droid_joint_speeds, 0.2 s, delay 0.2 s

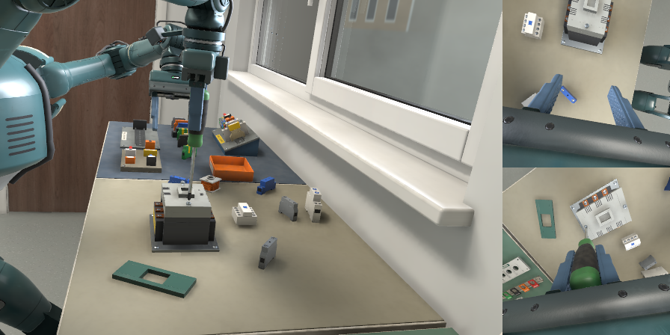R joints 142 22 -119 90 137 -88 64, 422 -92 241, 0 1 -100, 17 99 1, 29. L joints 105 58 -81 116 119 -81 -23, 385 144 175, 3 -46 -89, -100 -8 1, 68. Torso joints 243. Base. Camera 377 -850 402, 19 94 -29, 98 -16 12

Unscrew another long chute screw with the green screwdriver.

[-0.02, 0.04, 0.02, 0.02, -0.01, 0.00, 2.02, 1.00, 0.00, 0.01, 0.00, 0.01, 0.00, 0.01, 0.00, 0.38, 0.004, 0.000, 0.000, 0.00]
